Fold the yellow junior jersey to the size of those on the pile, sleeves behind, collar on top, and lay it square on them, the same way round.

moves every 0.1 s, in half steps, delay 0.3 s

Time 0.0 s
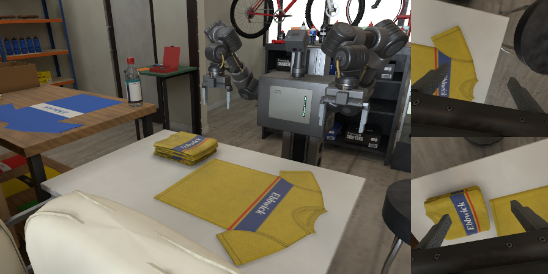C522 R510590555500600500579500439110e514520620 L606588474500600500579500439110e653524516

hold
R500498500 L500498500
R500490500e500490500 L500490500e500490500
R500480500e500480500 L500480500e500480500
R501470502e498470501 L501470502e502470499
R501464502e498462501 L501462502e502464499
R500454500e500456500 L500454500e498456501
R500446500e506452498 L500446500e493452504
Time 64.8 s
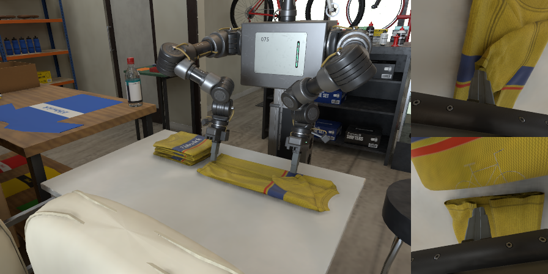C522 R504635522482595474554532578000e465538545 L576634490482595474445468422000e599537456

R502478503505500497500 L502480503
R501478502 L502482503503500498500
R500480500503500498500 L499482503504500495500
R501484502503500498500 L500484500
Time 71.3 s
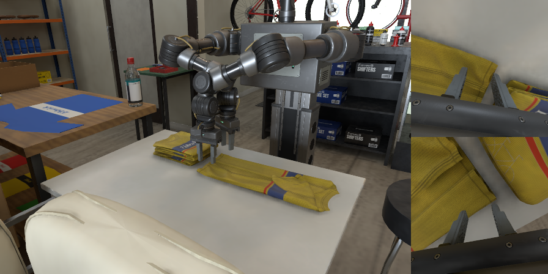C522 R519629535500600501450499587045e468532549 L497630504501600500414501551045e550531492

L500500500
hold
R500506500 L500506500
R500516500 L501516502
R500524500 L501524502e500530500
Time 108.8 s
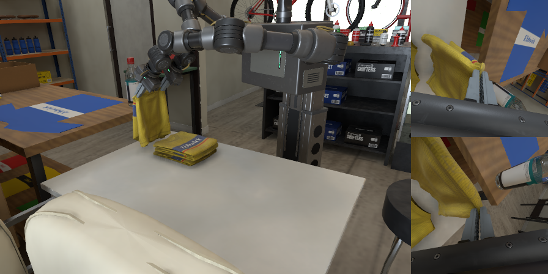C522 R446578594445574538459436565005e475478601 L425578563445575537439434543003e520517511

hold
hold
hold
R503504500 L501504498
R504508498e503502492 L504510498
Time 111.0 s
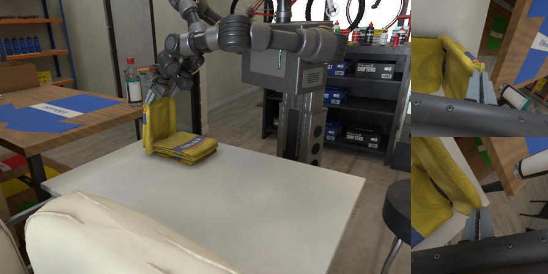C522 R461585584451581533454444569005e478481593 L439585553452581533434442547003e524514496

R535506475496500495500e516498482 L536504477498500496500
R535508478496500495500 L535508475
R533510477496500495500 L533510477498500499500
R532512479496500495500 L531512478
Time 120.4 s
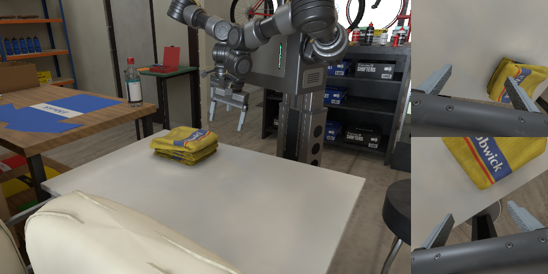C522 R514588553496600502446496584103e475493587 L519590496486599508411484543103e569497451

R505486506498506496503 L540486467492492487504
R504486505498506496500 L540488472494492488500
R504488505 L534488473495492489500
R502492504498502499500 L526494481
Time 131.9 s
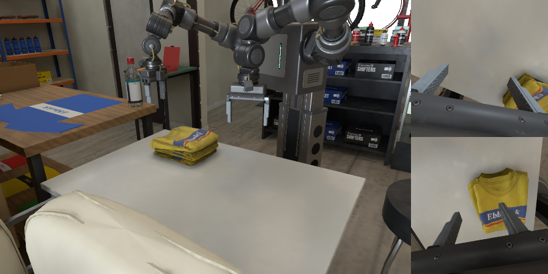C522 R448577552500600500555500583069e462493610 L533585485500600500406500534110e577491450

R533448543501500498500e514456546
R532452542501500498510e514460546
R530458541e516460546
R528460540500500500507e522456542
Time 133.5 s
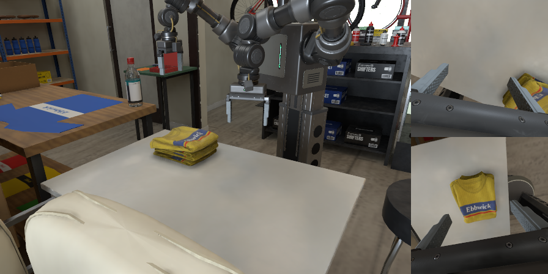C522 R463556571500600500555500584109e470473632 L533585485500600500406500534110e577491450

hold
hold
hold
hold
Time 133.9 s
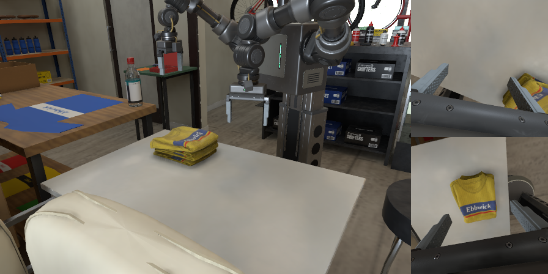C522 R462556570500600500555500584109e470473632 L533585485500600500406500534110e577491450

hold
hold
hold
hold
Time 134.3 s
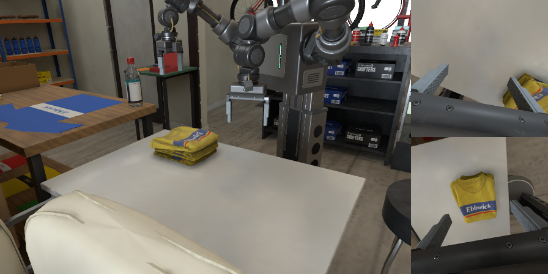C522 R462556570500600500555500584109e470473632 L533585485500600500406500534110e577491450

done
